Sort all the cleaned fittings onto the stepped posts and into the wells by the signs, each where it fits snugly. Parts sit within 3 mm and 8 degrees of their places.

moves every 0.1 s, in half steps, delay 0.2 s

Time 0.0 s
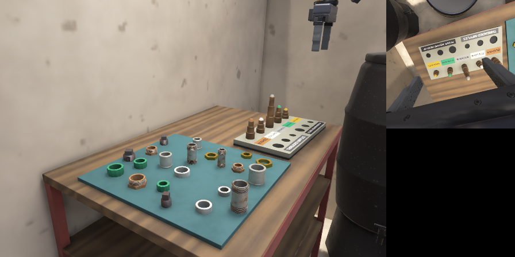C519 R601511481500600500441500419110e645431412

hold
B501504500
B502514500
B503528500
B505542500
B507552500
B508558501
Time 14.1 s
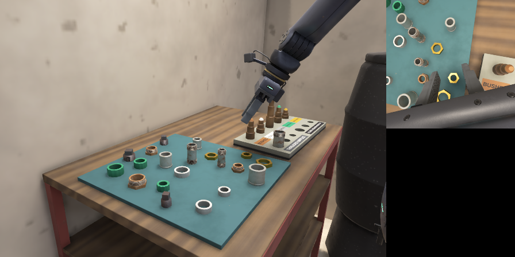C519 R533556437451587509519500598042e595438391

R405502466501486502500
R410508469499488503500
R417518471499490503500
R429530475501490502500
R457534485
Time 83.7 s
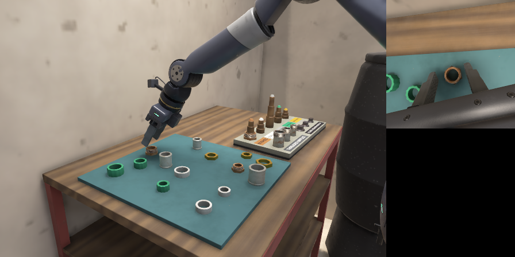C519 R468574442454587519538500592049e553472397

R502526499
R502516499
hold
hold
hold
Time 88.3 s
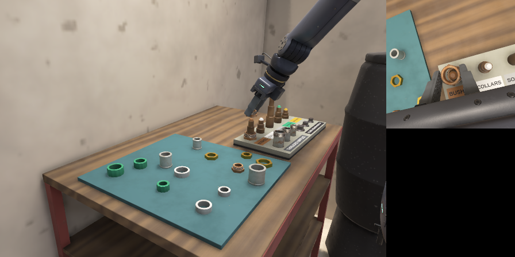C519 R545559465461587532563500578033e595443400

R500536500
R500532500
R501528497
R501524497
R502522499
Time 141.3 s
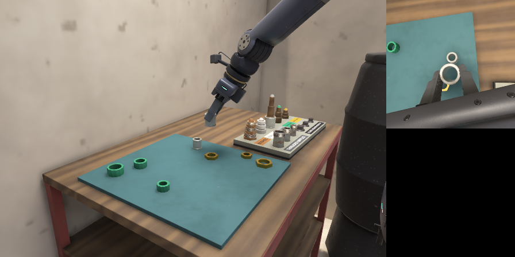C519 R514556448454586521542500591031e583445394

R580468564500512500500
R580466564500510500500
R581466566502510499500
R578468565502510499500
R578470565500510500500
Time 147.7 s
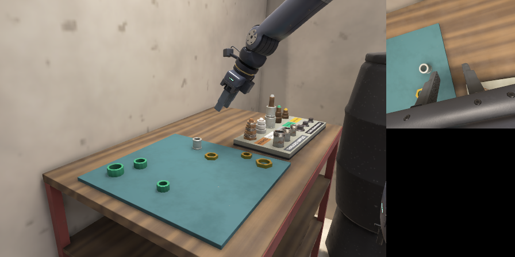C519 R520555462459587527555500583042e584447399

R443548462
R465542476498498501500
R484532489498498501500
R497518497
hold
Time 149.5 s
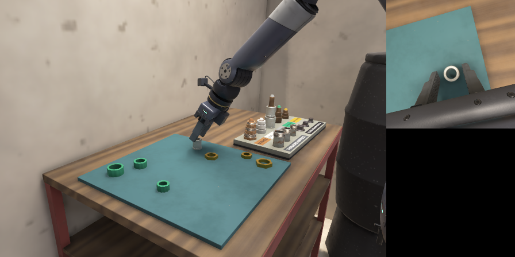C519 R502575451457587525552501585042e569458401

hold
hold
hold
R502498499500500500460
R502498499500500500460
R502498499500500500463
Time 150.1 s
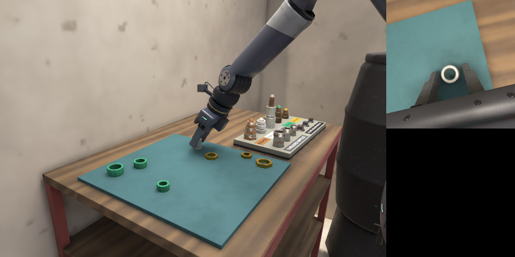C519 R502579451457587526552501585042e567461402

hold
hold
hold
R504488501
R510470505
R528452514500502500500
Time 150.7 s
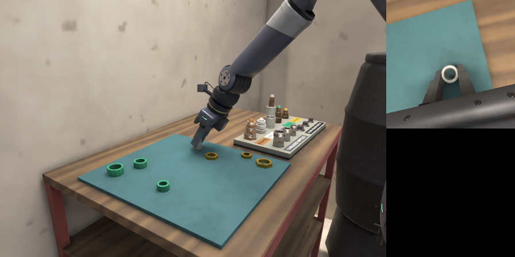C519 R502579451457587525552501585025e567461402

R552440529
R571440542500504500500
R580444552500506500500
R582454551
R585456552502504499500
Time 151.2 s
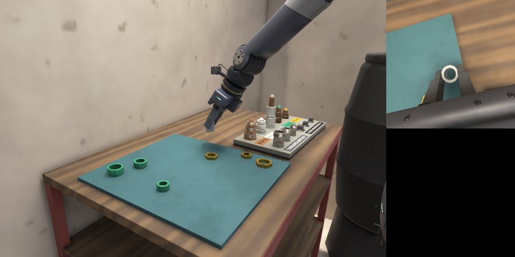C519 R515565459458587526554501584025e577453401

R586458552500506500500
R585458552500506500500
R588458555
R585460554502504499500
R585460554500506500500
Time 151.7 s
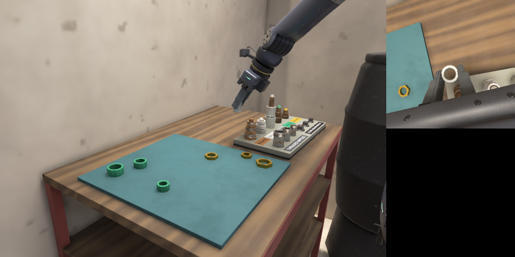C519 R538553473459587528558501582025e592446403

R585458552500506500500
R582462551500506500500
R581466549
R568478541501504497500
R547498529
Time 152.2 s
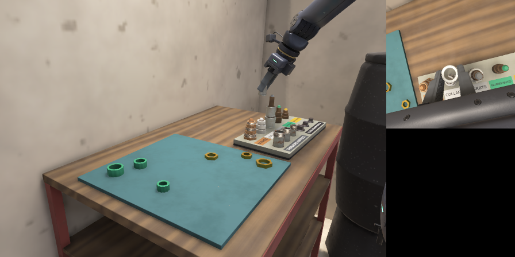C519 R561543488460587530562501579025e604443404

R524508515500502500500
R510504505
R502500499
hold
hold
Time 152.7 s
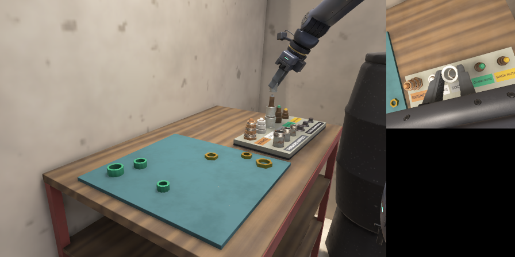C519 R570542493461587531563500578025e609444407

hold
hold
R499500498
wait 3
R499500498
R499504498
R499516498
R502526499
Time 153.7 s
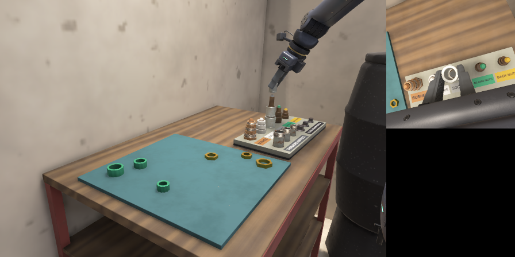C519 R569543493461587531563500578025e608444407

R502534499
R502538499499500498500
R501540497
R499532498
R499520498
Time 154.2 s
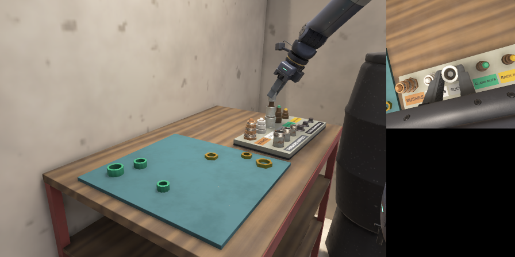C519 R569552493462587531563500578025e607447411

hold
hold
R501502497500500500530
hold
hold
R500498500
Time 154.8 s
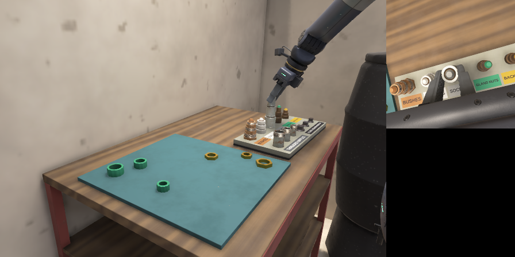C519 R569555493462587531563500578027e607449413

hold
hold
R499488498
R499468496
R485452488500496500500
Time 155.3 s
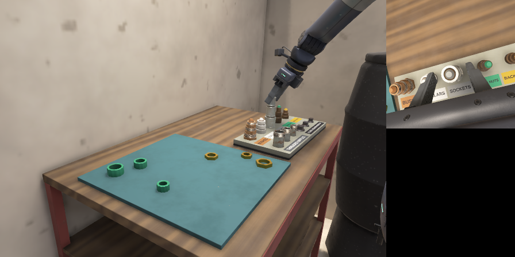C519 R569556493462587531563500578055e607449413

R462442473500490500500
R438450457500486500500
R423470445500482500500
R414488438501480502500
R414500438501480502500
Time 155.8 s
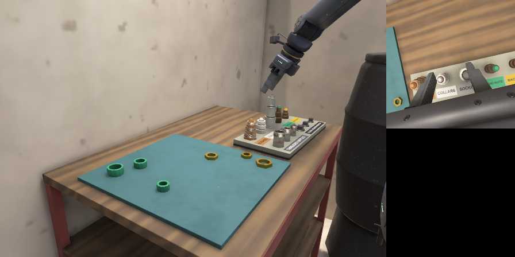C519 R561544488460587528558500581055e605444406

R414508438500480500500
R415514440500480500500
R414518438500480500500
R417518439501480502500
R417520439501480502500
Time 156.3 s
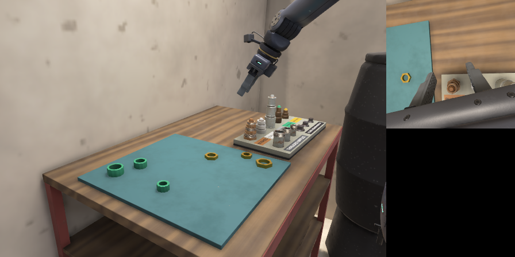C519 R537544471455587521541500591055e596443400

R415520440498480501500
R417520441498480501500
R415520440501480502500
R414520438501480502500
R417518441500480500500
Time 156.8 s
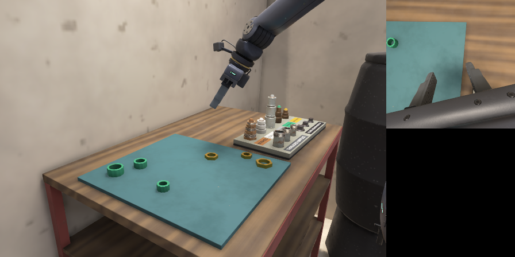C519 R514550455452587512524500597055e585446398

R417520439500480500500
R417520439499480503500
R417520439499480503500
R419520440500480500500
R417520439500480500500
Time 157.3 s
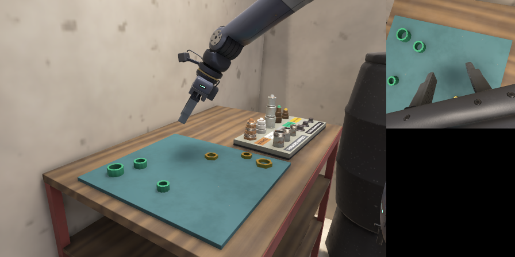C519 R490556438451587502505500600055e571453396

R419518440501480502500
R419520440501480502500
R419522440499480503500
R422528442499482503500
R427534446501484502500
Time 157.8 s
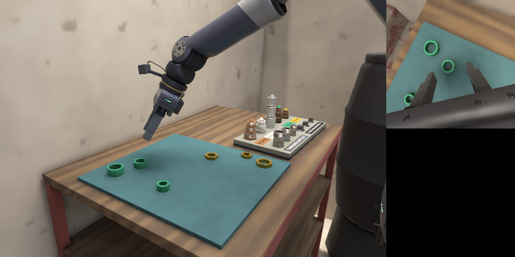C519 R467562422451587493486500599055e557464392

R447534461500486500500
R472536478
R489526491
hold
R503498501501498502500
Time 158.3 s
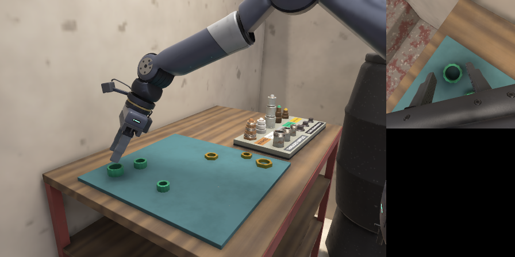C519 R450572410453587486472500596055e545479389

hold
R503498501
R503506501
R503524501
R503534501
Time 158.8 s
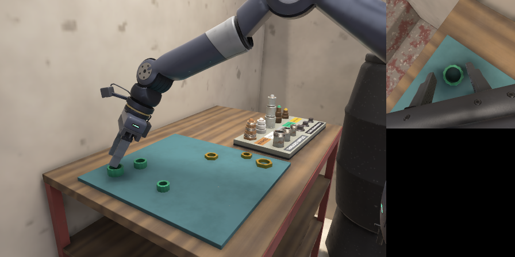C519 R449573409452587486471500596055e545480389

R502532499
R502522499
hold
hold
hold
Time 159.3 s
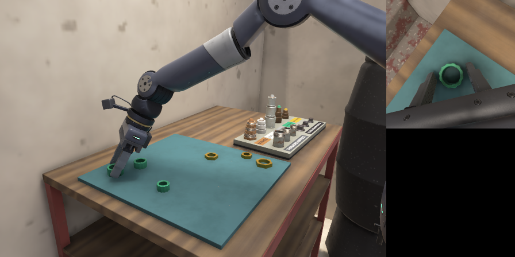C519 R449581409452587486472500596055e543484390

hold
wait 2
R504496501
hold
R503498501
hold
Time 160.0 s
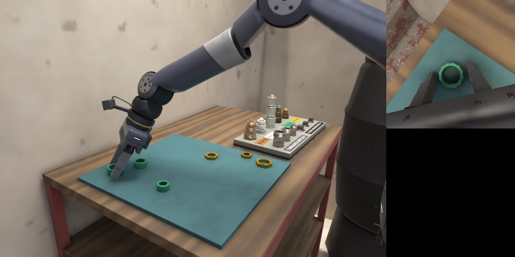C519 R450581409452587486472500596055e543484390

R503498501
R503498501500498500460
R503498501500498500460
R502498499500500500460
R502498499500502500460
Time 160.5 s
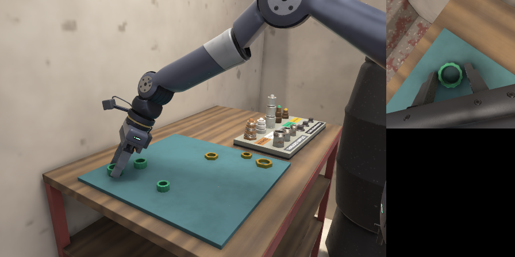C519 R450581410453587486471500596046e543484390

hold
hold
R504494501
R508478504
R516462511
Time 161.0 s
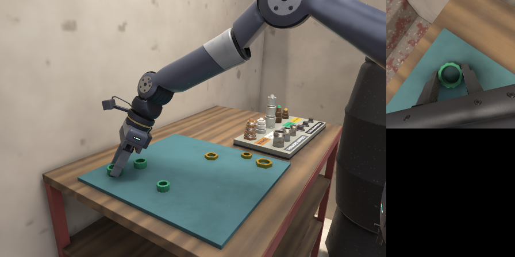C519 R450581410453587486471500596040e543484390

R538452527500502500500
R561450543498506501500
R575454555498508501500
R581464560500508500500
R583470561500508500500
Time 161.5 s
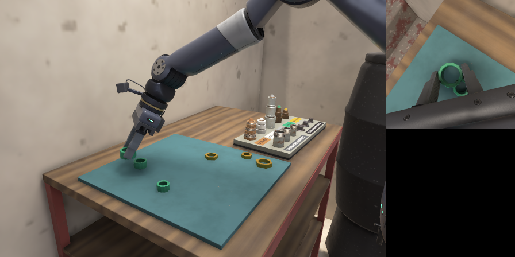C519 R459571417452587487474500597040e549474392

R583472561500508500500
R586472562500508500500
R583474561499508498500
R586474562499508498500
R585474560500508500500
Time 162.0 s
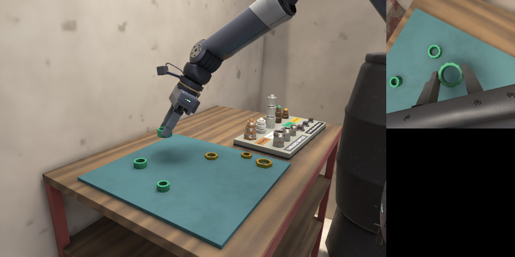C519 R482563433450586491482500598040e563462398

R583472561500508500500
R581472562500508500500
R583474561502508499500
R585474560502508499500
R583474561500508500500
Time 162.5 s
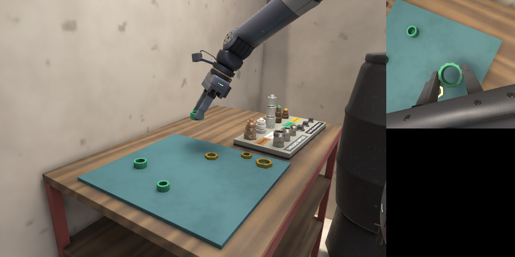C519 R504556451450586495490500599040e577454403

R583474561499508498500
R583474561499508498500
R583474561500508500500
R584472563500508500500
R584472563500508500500
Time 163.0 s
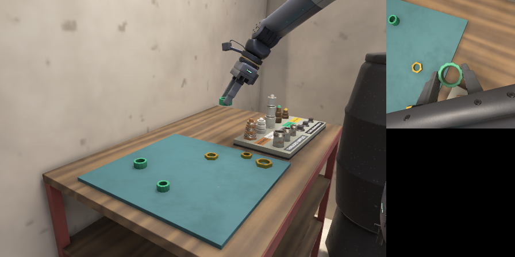C519 R527549467450587498497500600040e590450408

R583476561500510500500
R586480562500510500500
R585484560500508500500
R583486561502508499500
R583492561502508499500
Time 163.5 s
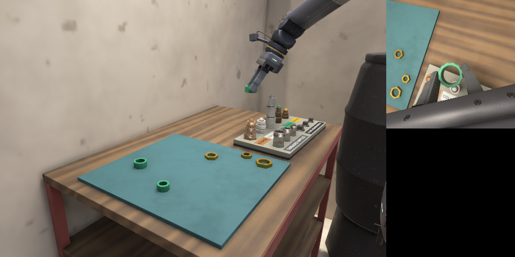C519 R550543485450586502505501600040e601450413

R584500563500508500500
R584514563500508500500
R580530558500508500500
R563552544500506500500
R541566529502506499500
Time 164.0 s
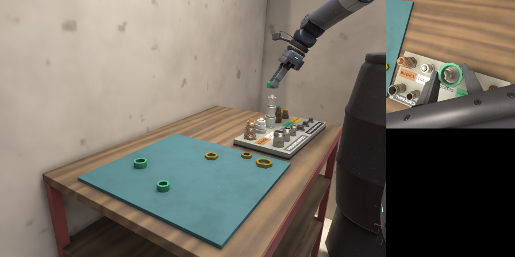C519 R575545503450586506513501599040e613458424

R521562514
R508544504
R501522497
hold
R499498498
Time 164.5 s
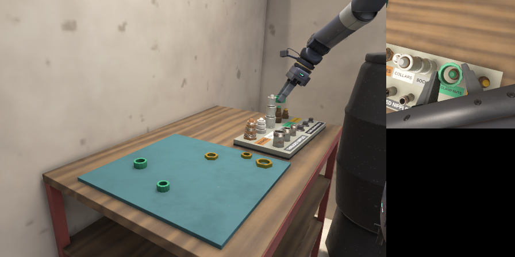C519 R581558508450586508516500599040e615465430

hold
hold
R499500496
R497506497499500498500
R499524498
R501542497
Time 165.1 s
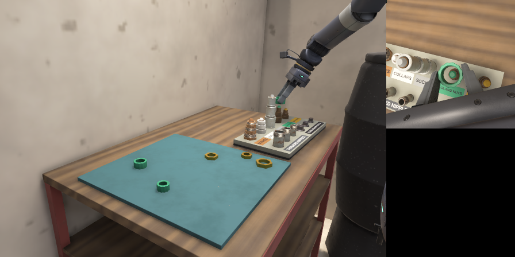C519 R581559507451587508516500599040e615465430

R501554497
R500552500
R502544499
R502530499
R501528497
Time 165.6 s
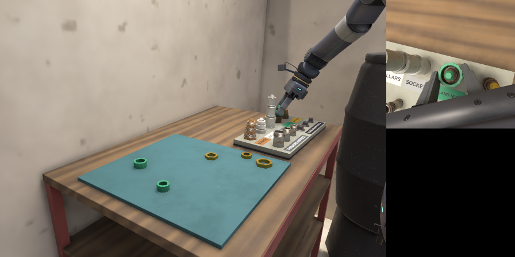C519 R581572508451587508516500599040e614472435

R499528498
R499518498
hold
R501500497
hold
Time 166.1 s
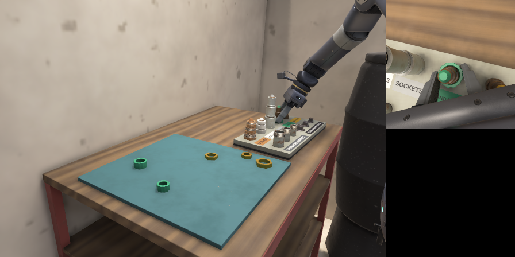C519 R581578508451587508516500599040e614475436

R501500497498500501510
hold
R500500500500500500500
hold
R499494498
R501478497
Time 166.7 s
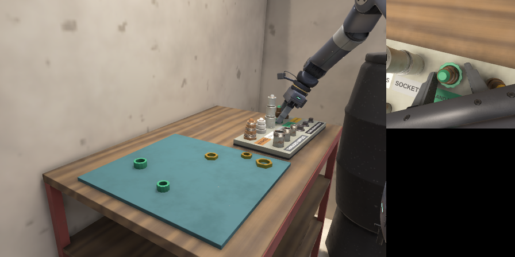C519 R581578508451587507516501599050e614475437

R501456497
R499428498
R499408498
R494400494
R482398485
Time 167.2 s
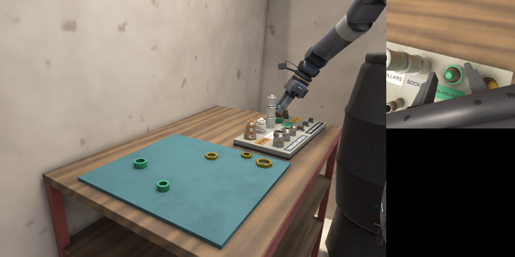C519 R581566508451587508516500599050e614470434

R460410469500498500500
R443428456
R429450445500498500500
R421468440
R418484436500498500500
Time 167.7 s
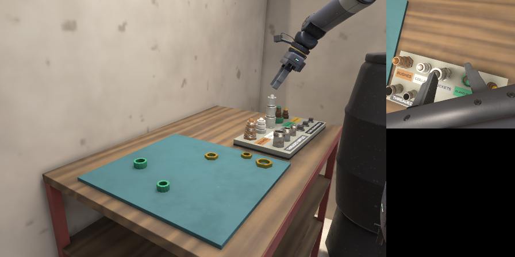C519 R571543500451587507515500599050e611456422

R415492435501496502500
R415502435
R417506435500498500500
R417510435
R417514435500498500500
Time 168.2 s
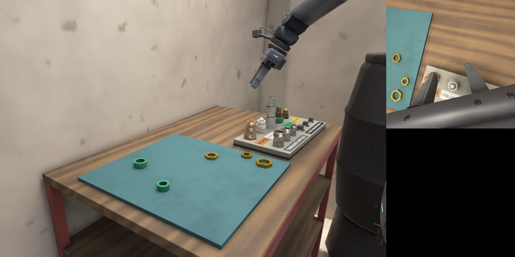C519 R548541483451587507513500599050e602448411

R417518435
R419520438499496503500
R418522436
R420524436500498500500
R420524436
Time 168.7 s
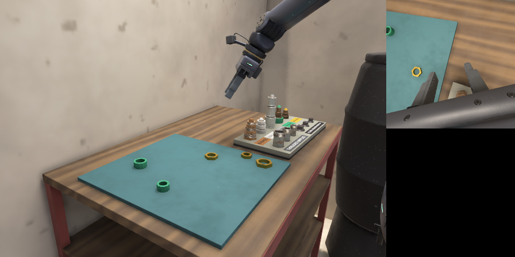C519 R525546466450587505511500599050e592447404

R419524438500498500500
R419522438
R419522438501496502500
R420524436
R421524438
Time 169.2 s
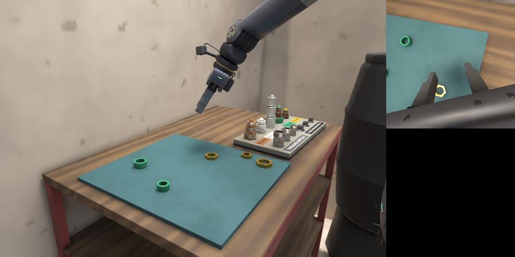C519 R502552449451587504509500600050e580450399

R421524438500498500500
R421524438
R421528438501498502500
R424534441501498502500
R432542447500498500500
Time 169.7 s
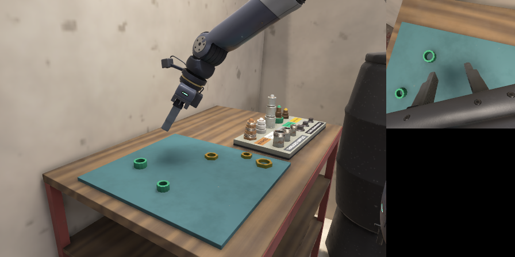C519 R477561430450587504507500600050e563458392

R443548454498498501500
R465546470
R485536488
R497518497
R502506499
